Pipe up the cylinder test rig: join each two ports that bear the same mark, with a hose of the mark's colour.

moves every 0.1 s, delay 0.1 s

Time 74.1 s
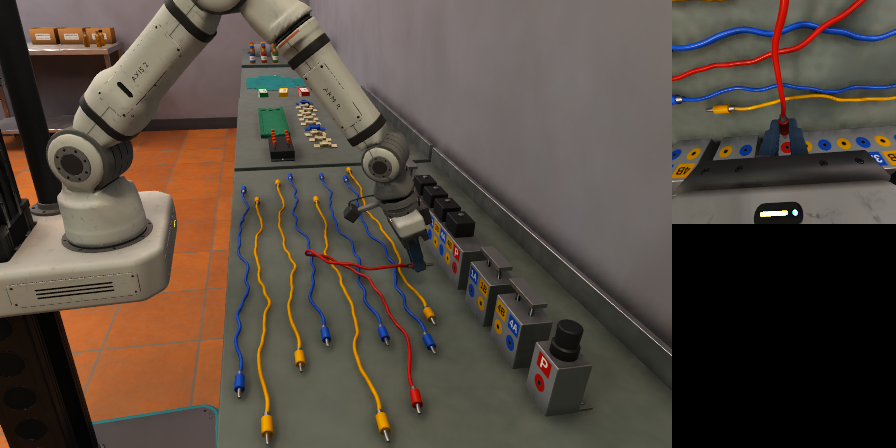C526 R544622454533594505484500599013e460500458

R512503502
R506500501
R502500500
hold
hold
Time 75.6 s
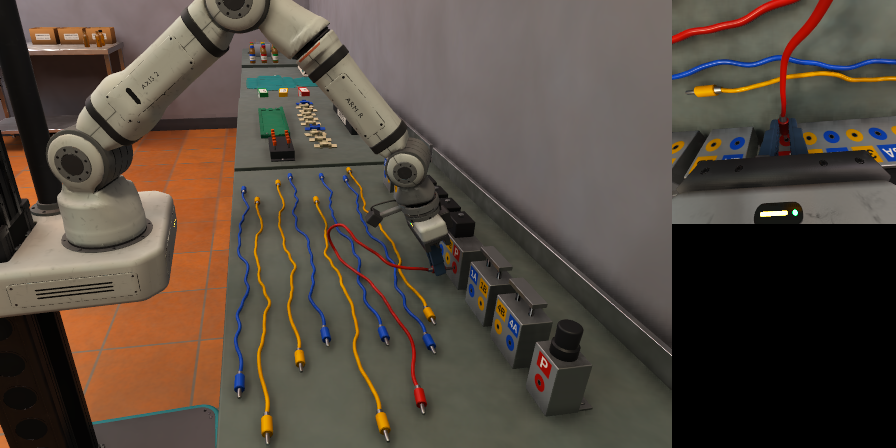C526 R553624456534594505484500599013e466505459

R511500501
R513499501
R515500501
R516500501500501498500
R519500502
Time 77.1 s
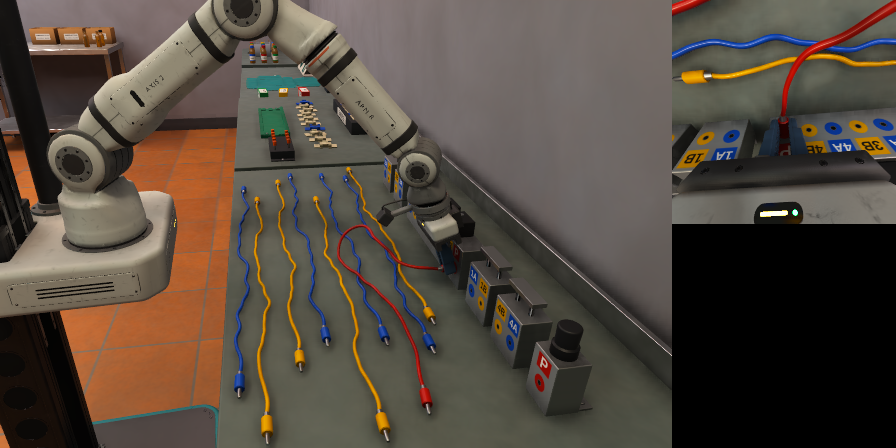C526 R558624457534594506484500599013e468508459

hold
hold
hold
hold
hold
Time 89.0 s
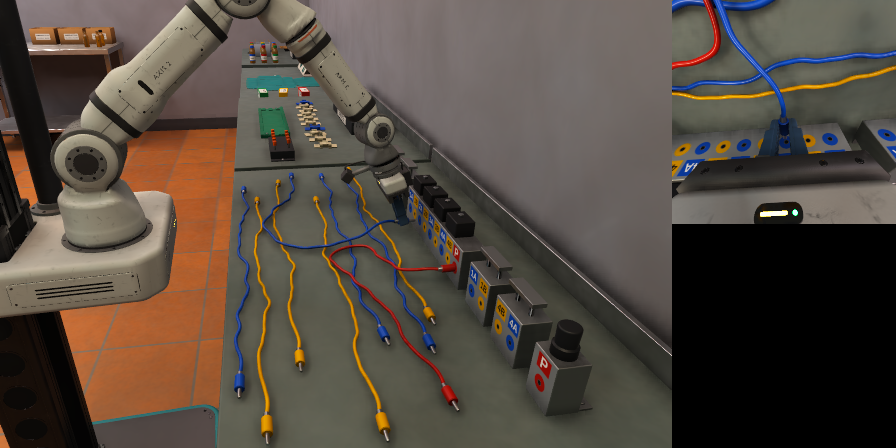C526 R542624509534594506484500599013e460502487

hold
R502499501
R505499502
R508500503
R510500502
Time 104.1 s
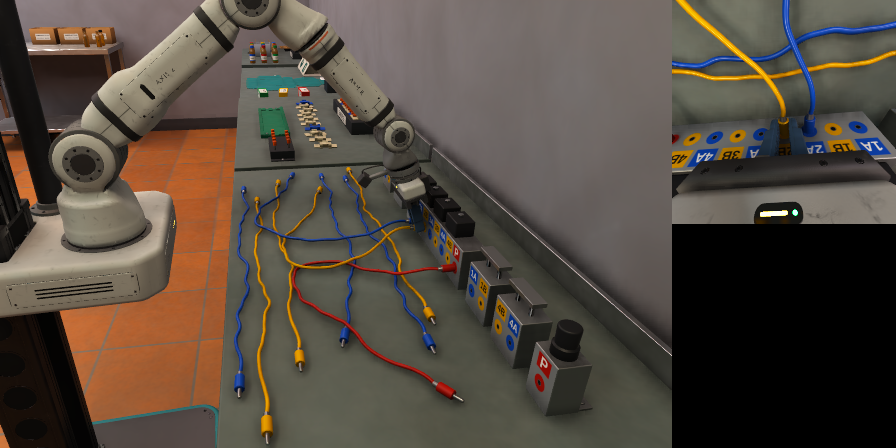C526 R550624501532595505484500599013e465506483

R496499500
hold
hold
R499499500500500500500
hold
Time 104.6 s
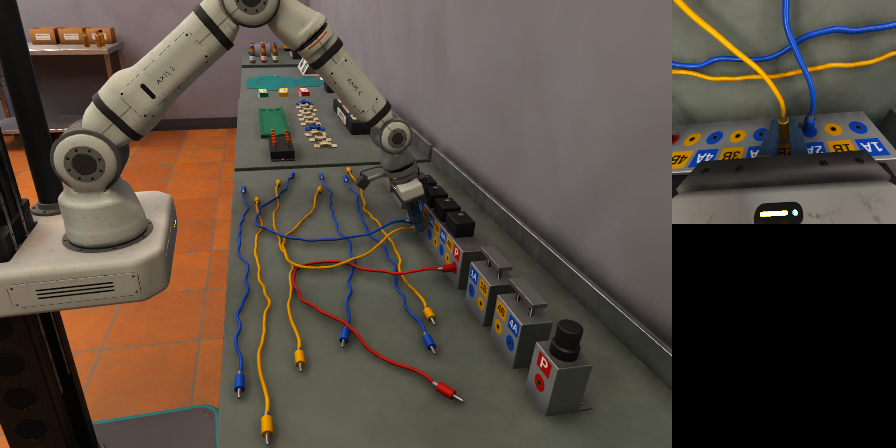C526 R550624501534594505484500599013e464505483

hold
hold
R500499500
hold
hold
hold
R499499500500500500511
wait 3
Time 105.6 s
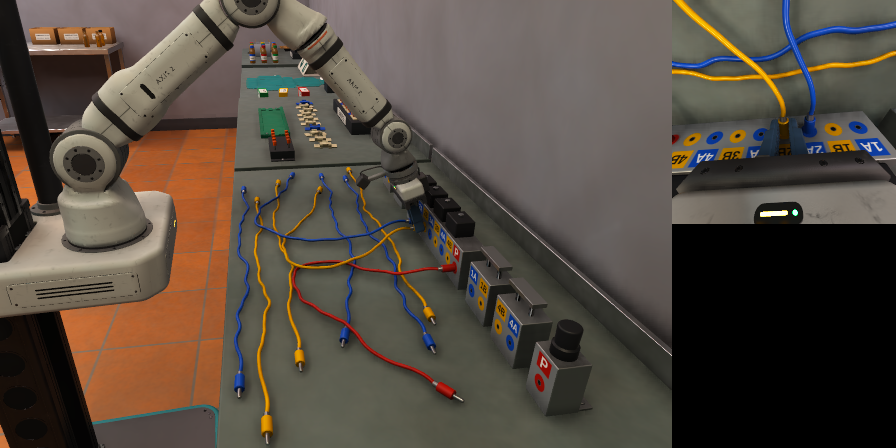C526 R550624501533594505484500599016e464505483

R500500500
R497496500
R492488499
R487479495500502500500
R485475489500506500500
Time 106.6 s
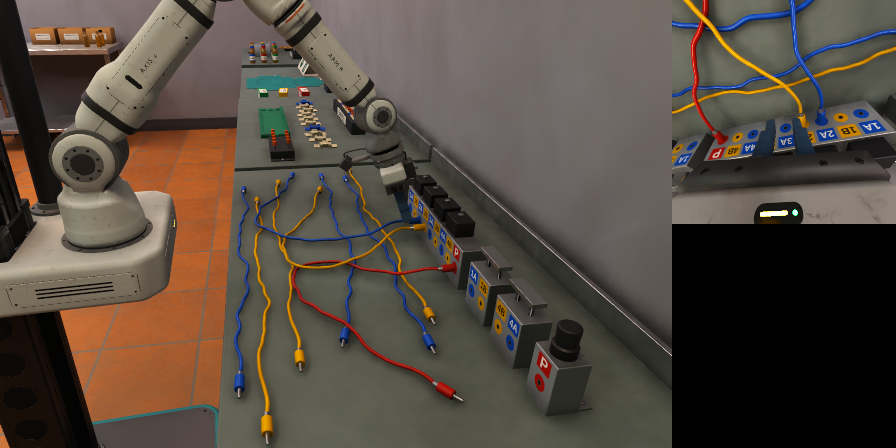C526 R540613491534594499505500600024e454494479

R487499469499520500500
R486500468499519500500
R486500469500519500500
R486500468500520500500
R486500469500520500500
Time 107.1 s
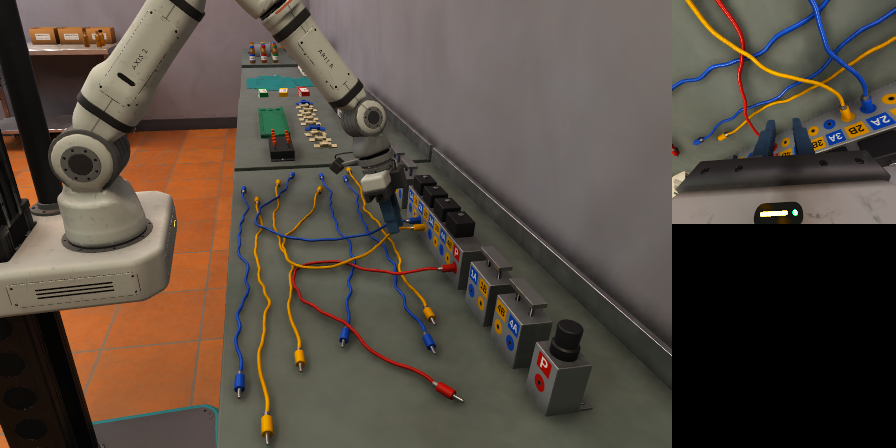C526 R533612475532594487538499592024e450491474

R487500469499519500500
R487499469499519500500
R486499468500519500500
R486500469500519500500
R486500469500519501500
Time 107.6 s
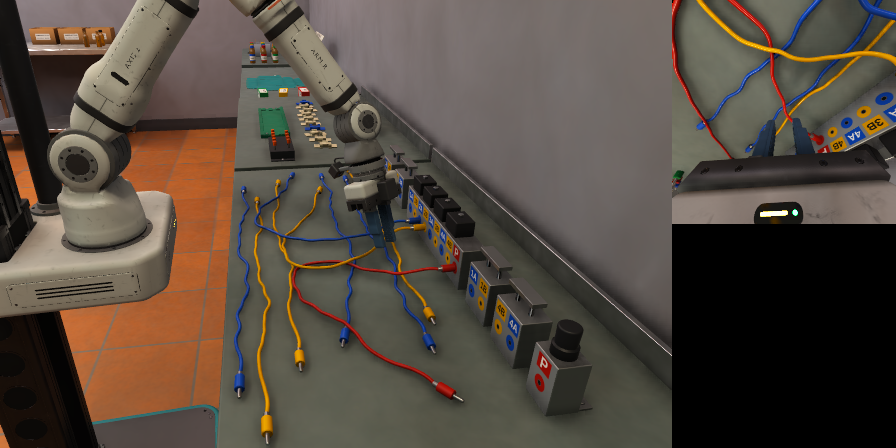C526 R526612459526594477567499574024e448489469

R486500469499519501500
R487500469499520500500
R486500469500520500500
R486500469500519500500
R486499468500519500500
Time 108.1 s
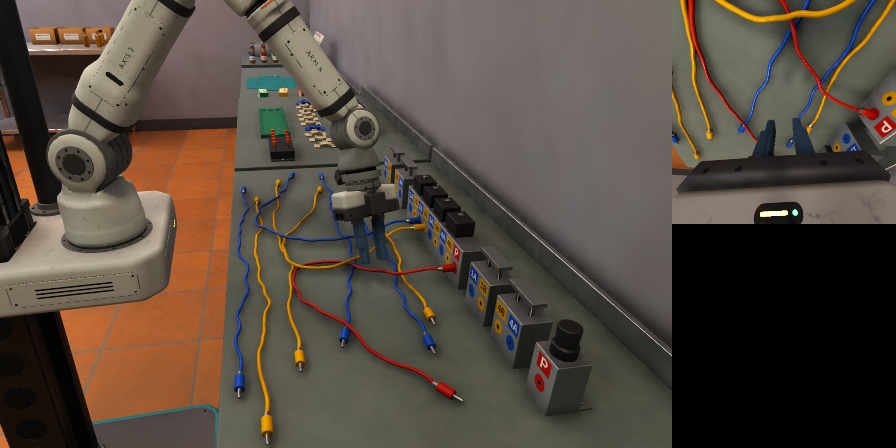C526 R519613443516594470589500546024e448489463

R486500469499519500500
R487501469499519500500
R487503470500519500500
R487505471500518500500
R488507474500517500500
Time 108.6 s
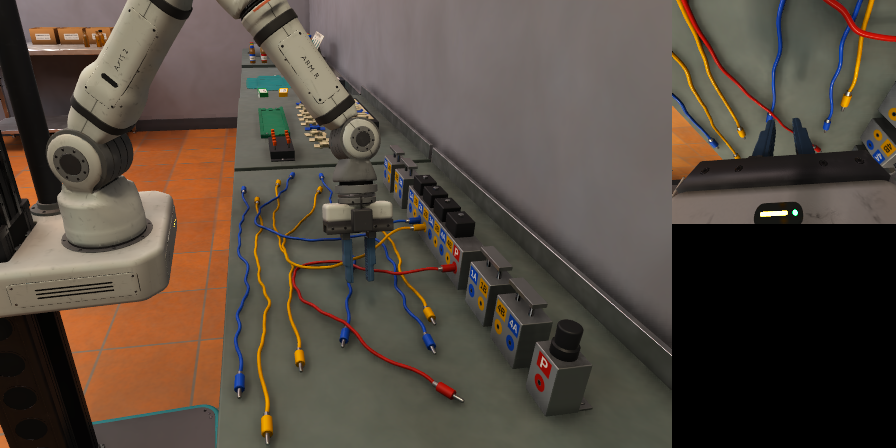C526 R512613427505594467599500514024e448489456

R490509478499515500500
R493511483499512500500
R494513487500509500500
R496512490500506500500
R497510493
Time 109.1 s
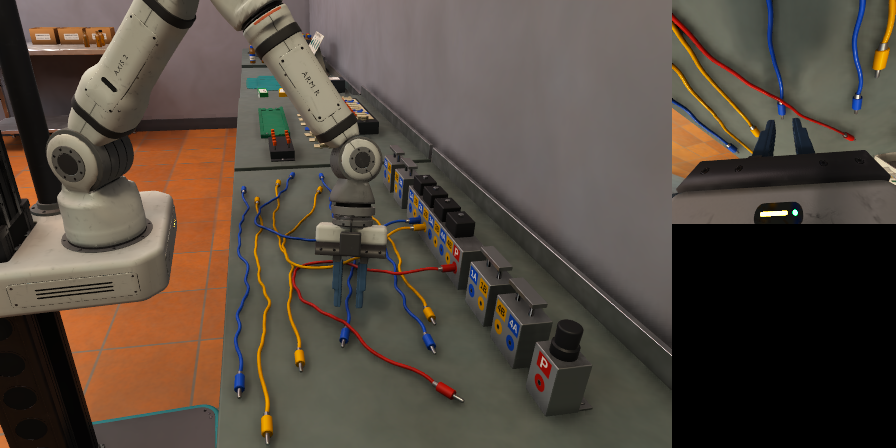C526 R508618416497594466599500489024e451493451

R498506496
R499503499500500500500
hold
hold
hold
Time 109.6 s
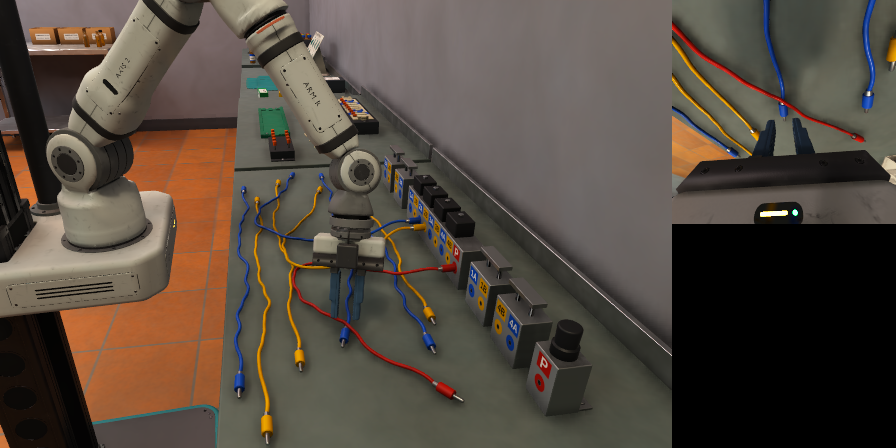C526 R507621414496594466599500486024e453495449

R499500499500500500497
R499501493
R498503488
R498510487
R498517490
R499519494
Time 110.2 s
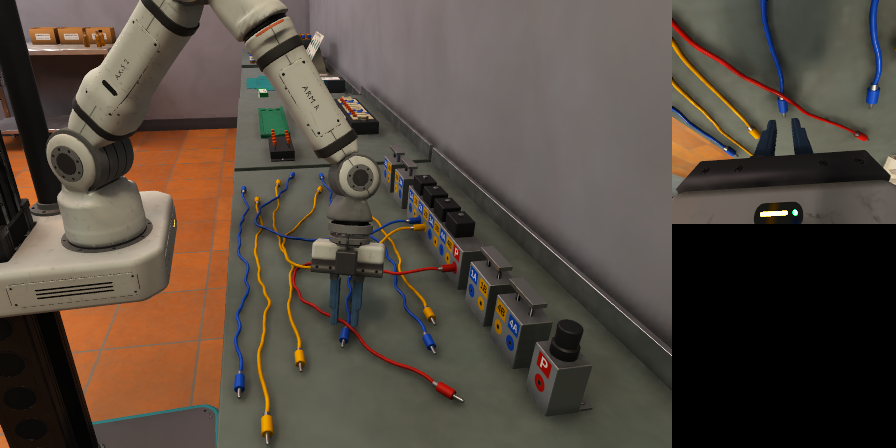C526 R506623410496594466599500486021e453496447

R500516498
R500512500
R500509502
R501505506
R502502512
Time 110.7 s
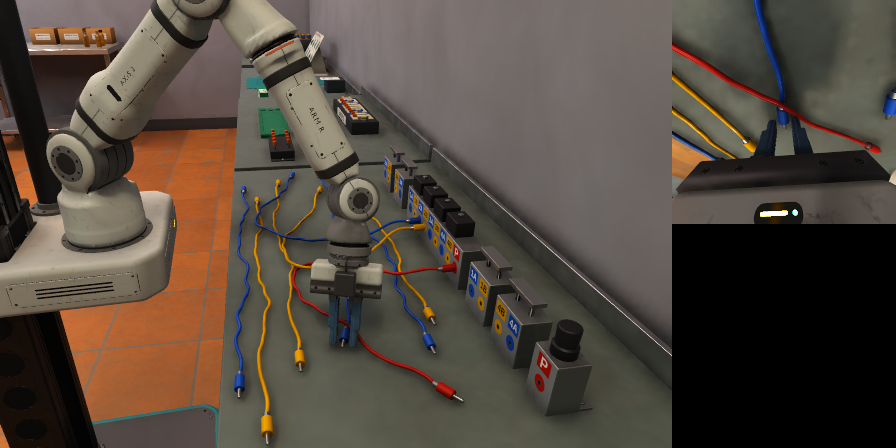C526 R506631409495594466599500486021e458500445

R502500513
R501500511
hold
R500500503
hold
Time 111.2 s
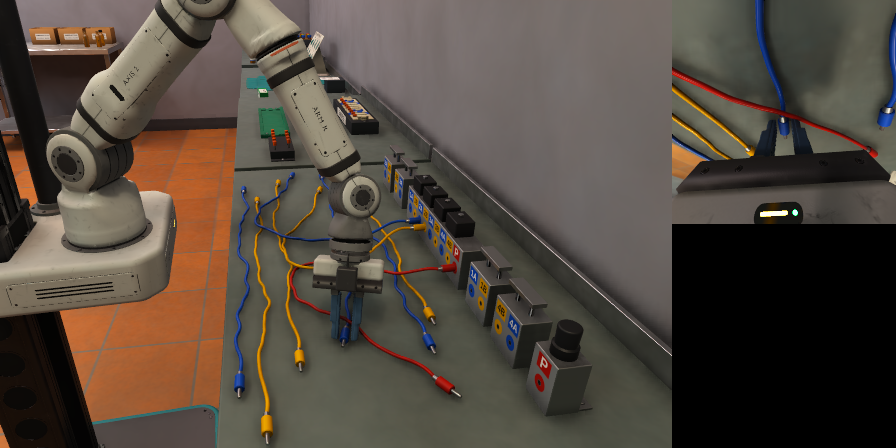C526 R507632414496594466599500486021e458500447

hold
hold
R500500500500500500479
hold
hold
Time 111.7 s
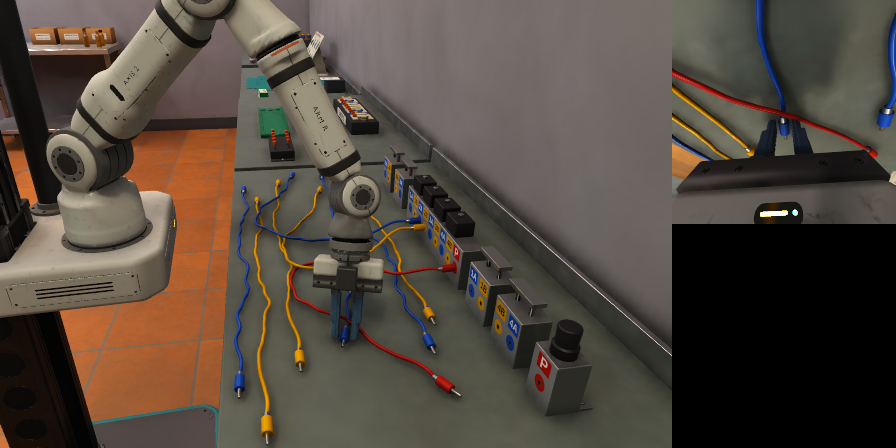C526 R507632414496594466599500486021e458500447

hold
hold
hold
R500496501
R500488502
R501480503500497500500
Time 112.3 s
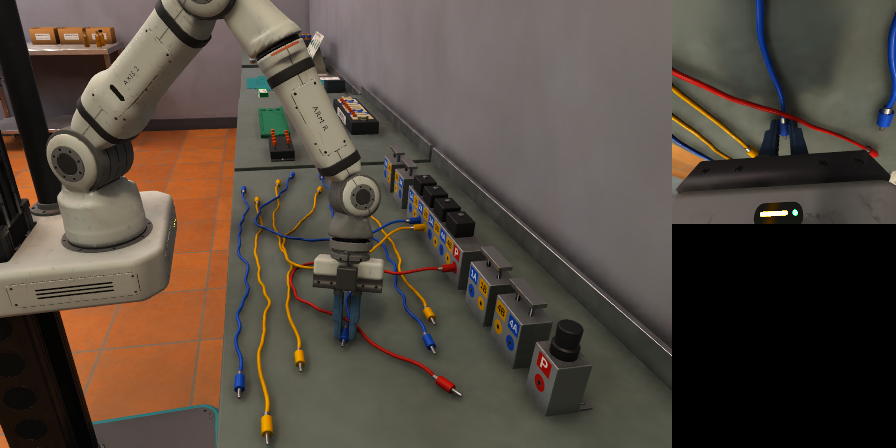C526 R507631414495594466599500486013e458500448

R501475504500491500500
R501474504500486500500
R502473505500482500500
R502474505500481501500
R502474506500481501500
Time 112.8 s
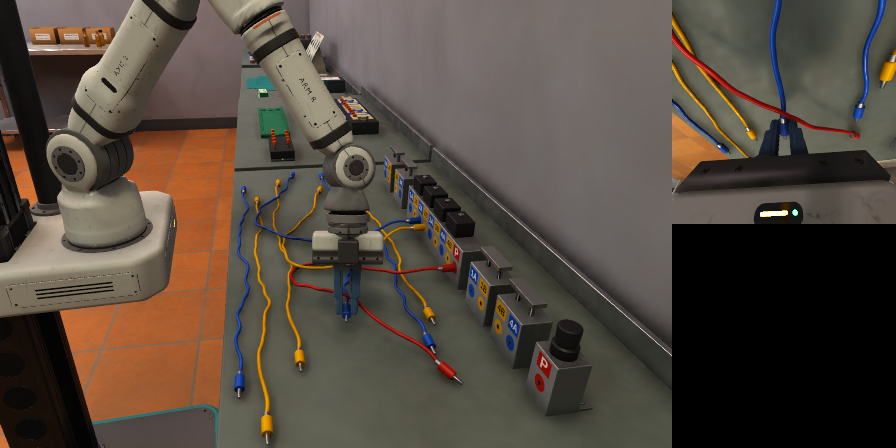C526 R508619416502594466600500504013e450492451

R502475507501481500500
R502475508501480500500
R503475509500480500500
R504476511500480500500
R503477513500480500500
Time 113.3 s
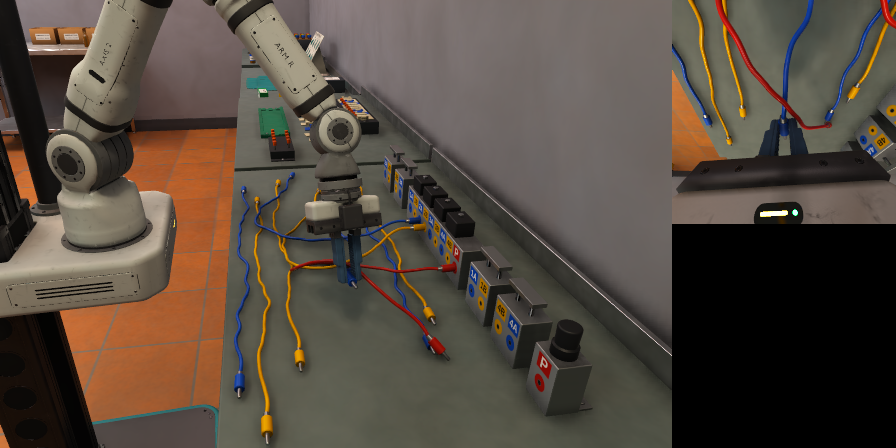C526 R509606420513594468592500538013e439484454

R503478515501481500500
R504479517501481500500
R505481518501480500500
R505483519500480500500
R505485521500480500500
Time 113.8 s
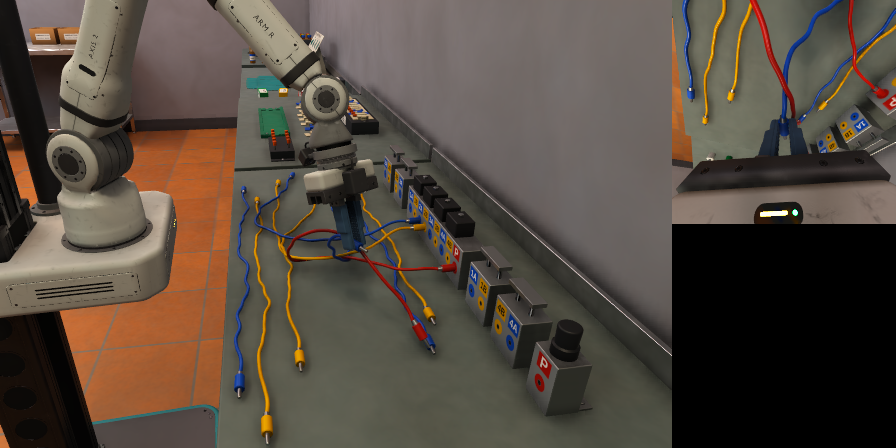C526 R511595428523594475573500568013e429479458

R506487523500480501500
R506489524501480500500
R506491524501481500500
R505493525500481500500
R506495526500480500500
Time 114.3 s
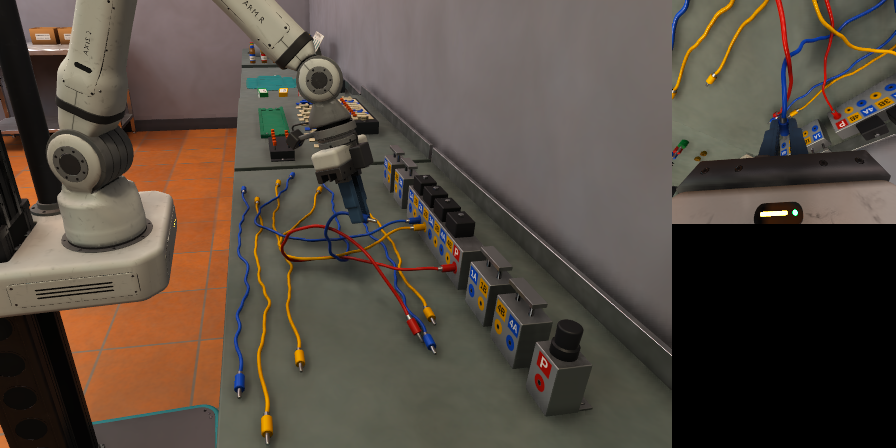C526 R514589439531594485545500589013e423476461

R506497526501480500500
R507499526501480500500
R507500526500480500500
R506501526500480500500
R506501526501481500500
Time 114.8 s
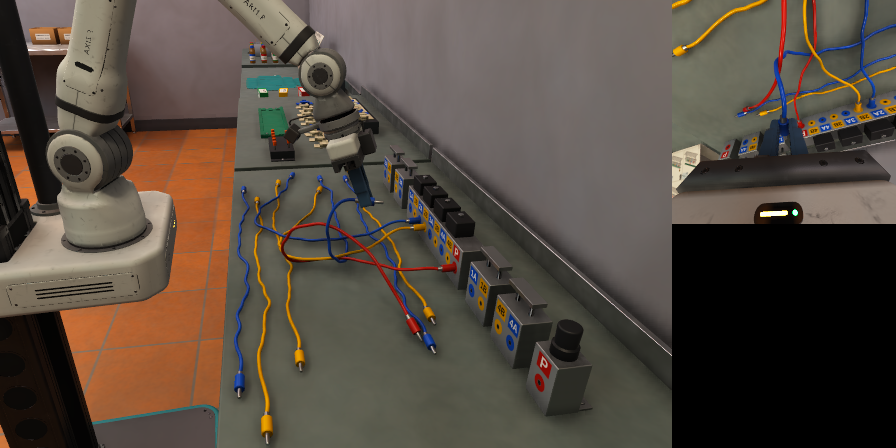C526 R517587453534594496511500599013e423476463

R507503530501483500500
R511506539500487500500
R514513546500492500500
R516520548
R516530542
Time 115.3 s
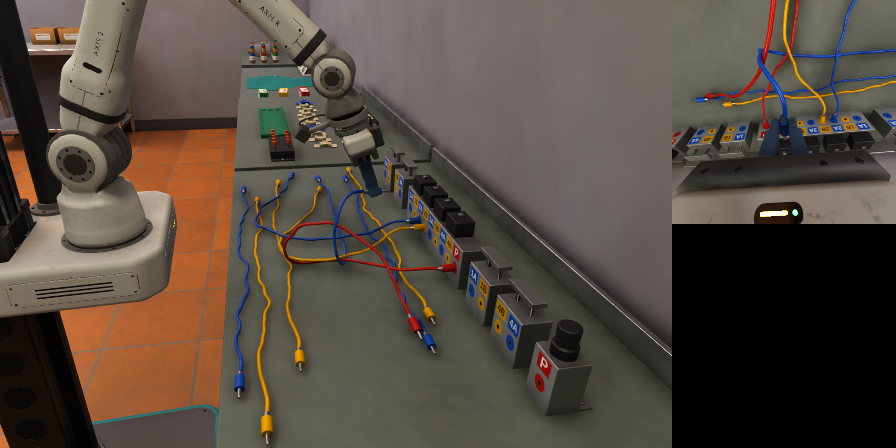C526 R522590471534594505485500599013e428478467

R517539533
R517546524
R520547519500500500500
R522543514
R524535510
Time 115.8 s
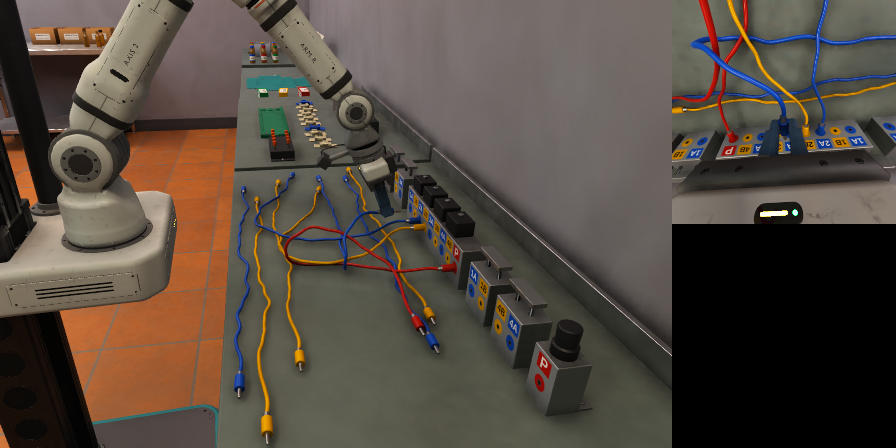C526 R531610487534594505485500599013e447489475

R524526506
R523518504
R519511503
R514505502
R508501501
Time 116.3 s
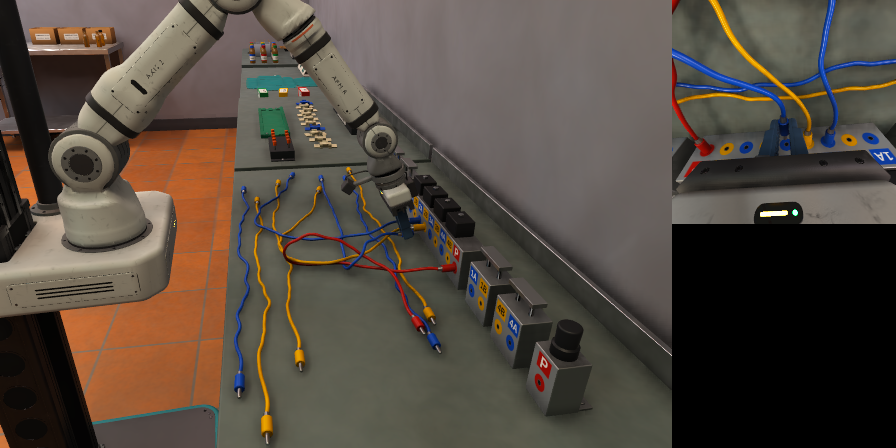C526 R543623491533594505485500599013e460500478

R503500501
hold
hold
hold
hold
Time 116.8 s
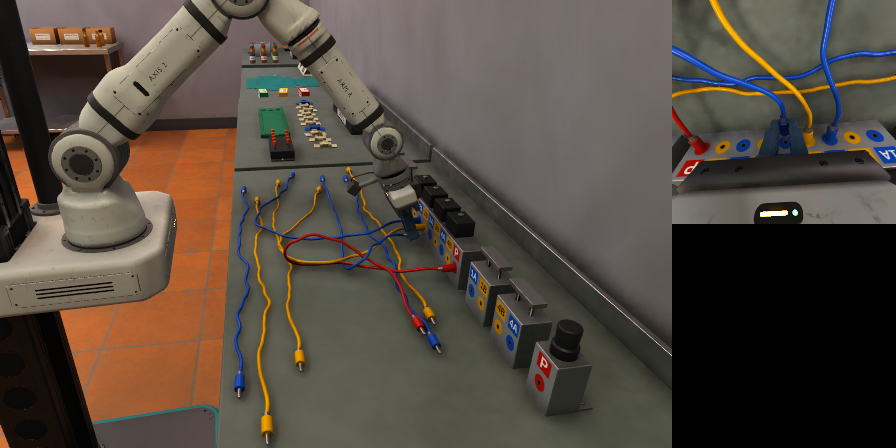C526 R545624491534594505485500599013e462501478

hold
R503500500
R506501501
R509501501
R510500502
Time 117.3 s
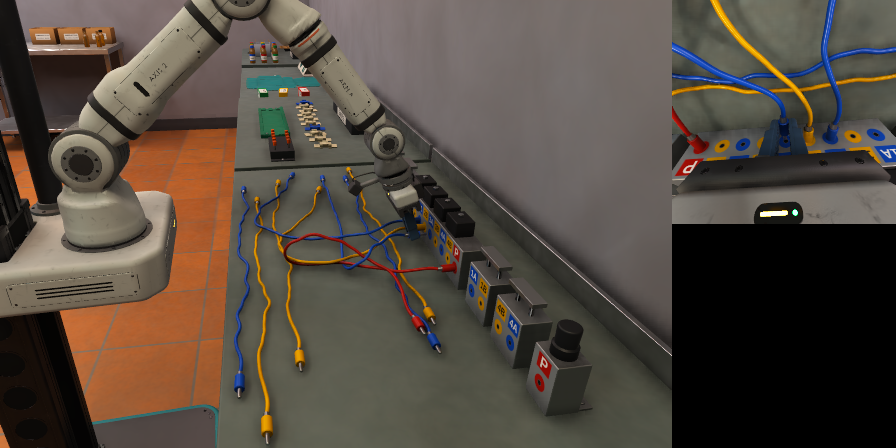C526 R546624492534594505485500599013e462502478

R511499502
R511500502
R513500502
R516500502
R517500502
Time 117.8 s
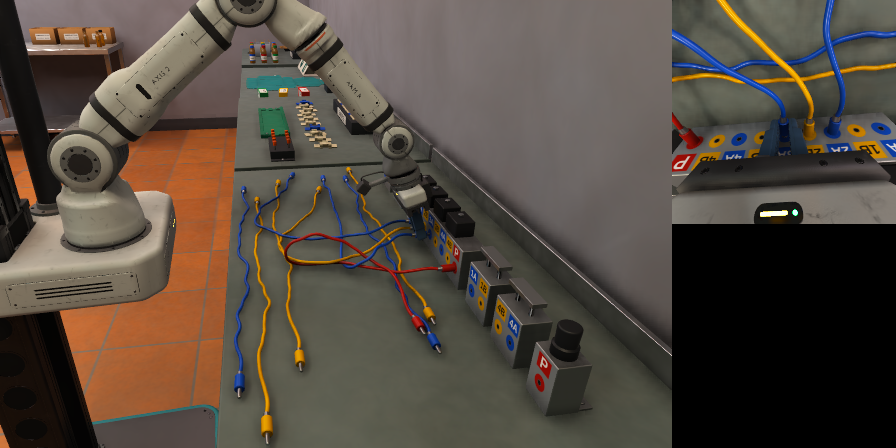C526 R550624492533594505485500599013e465505478

R520500503
R521500503
R521500503
hold
R516500502
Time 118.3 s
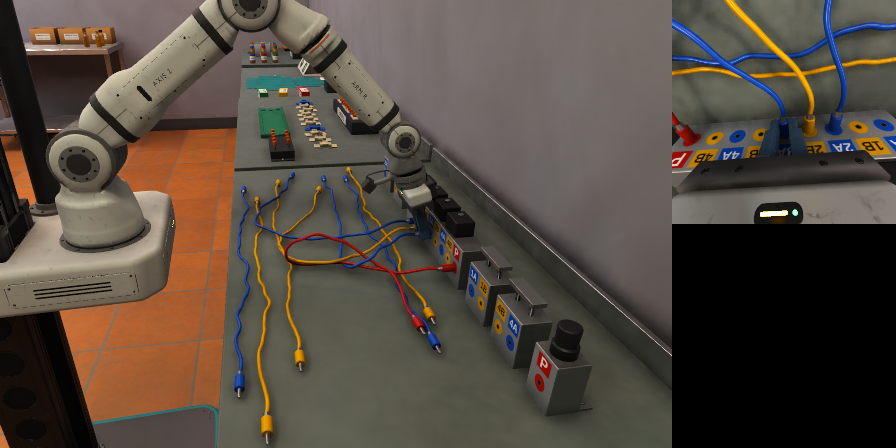C526 R551624492530595505484500599013e466507479

R511500502
R504500501
R500500500
R496499499
R495499499
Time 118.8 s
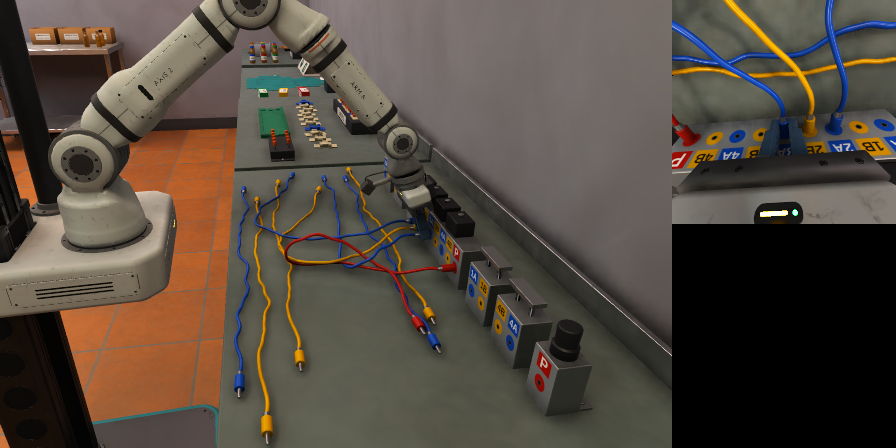C526 R551624492533594505485500599013e465505478

hold
R495499499500500500500
hold
hold
hold
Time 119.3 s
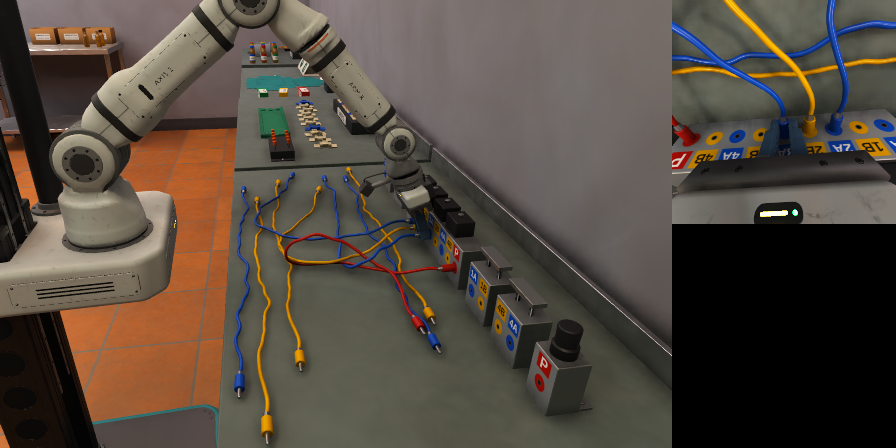C526 R551624492534594505484500599013e465505478

R499499500500500500500
hold
hold
hold
R500499500
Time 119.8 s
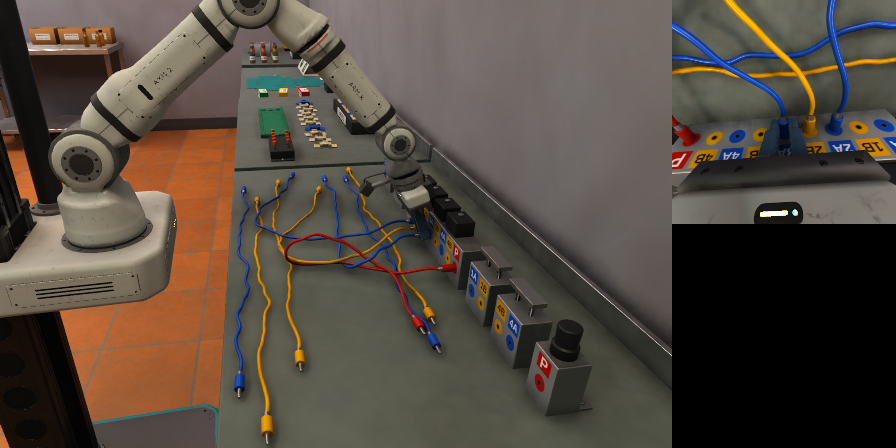C526 R551624492534594505484500599013e465505478

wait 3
R500499500500500500511
hold
hold
R499500500
hold
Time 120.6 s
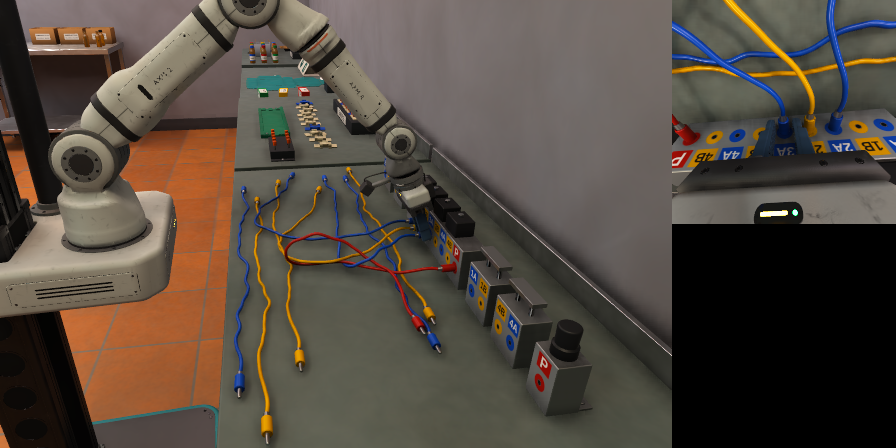C526 R552624492534594505484500599024e465505478

R496495499
R491487499
R485479494500502500500
R481475488500505501500
R478478479500510501500
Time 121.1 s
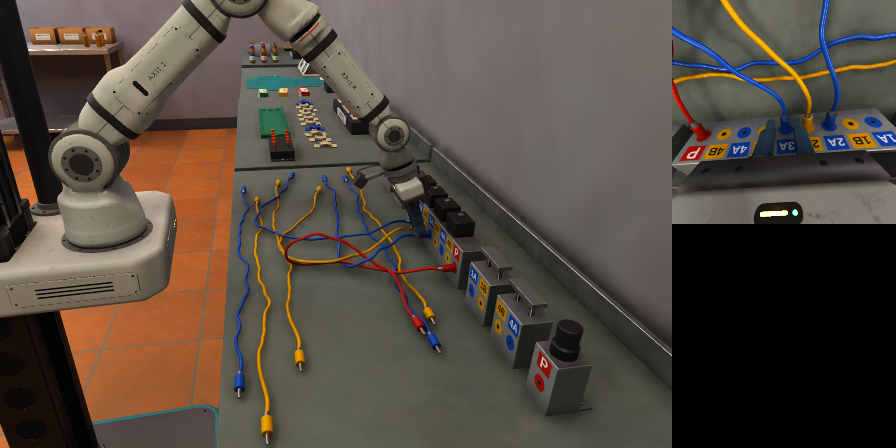C526 R547618491534594505486500599024e461501478

R476485470500515500500
R475492464500518500500
R475497462500519500500
R476499461499520500500
R476500461499520500500
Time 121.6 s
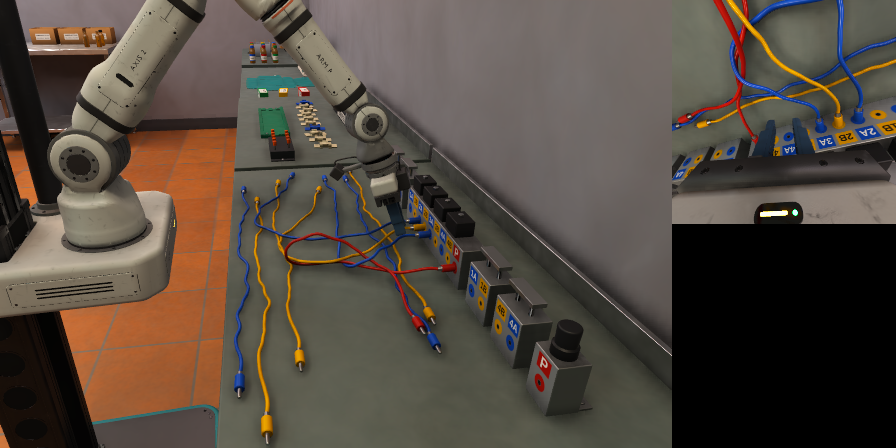C526 R535613474534594496514499599024e451492472

R476500461499519500500
R476499461500519500500
R476499461500520500500
R476500461500520501500
R475500461499519501500
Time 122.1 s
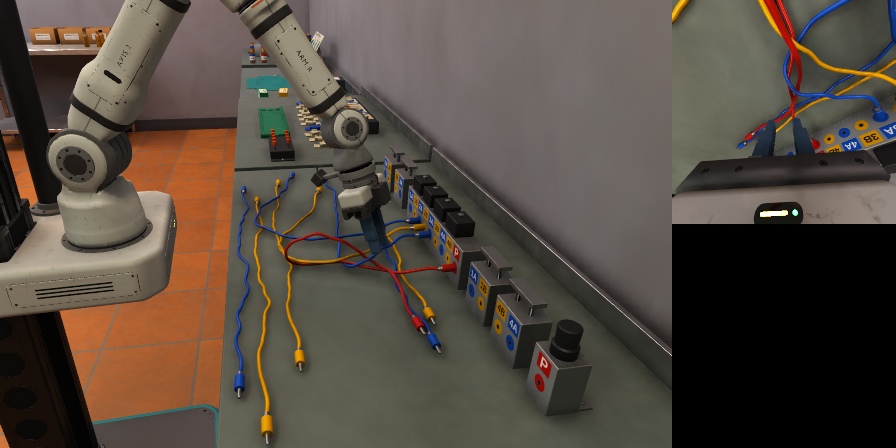C526 R523613454531594484548499588024e445487466

R476500461499519500500
R476499461499520500500
R475500461500520500500
R476500461500519500500
R476499461500519500500
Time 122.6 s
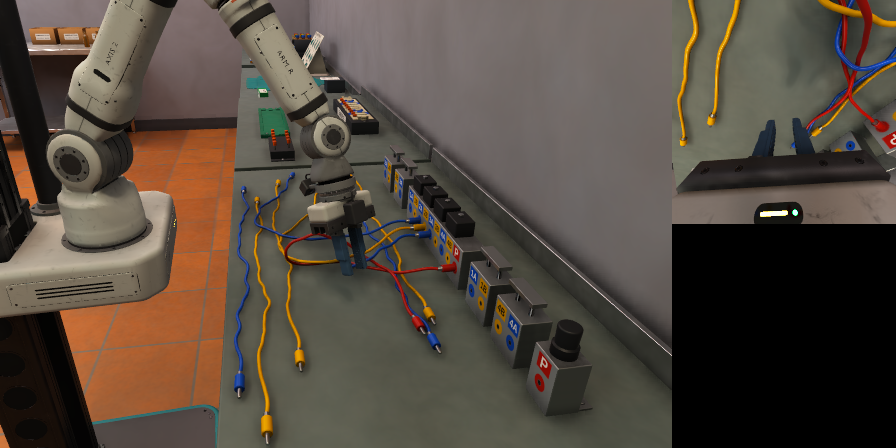C526 R510613434523594475575500567024e441485459

R476499461499519500500
R476500461499519501500
R476502463500519501500
R477503464500519500500
R479506467499517500500
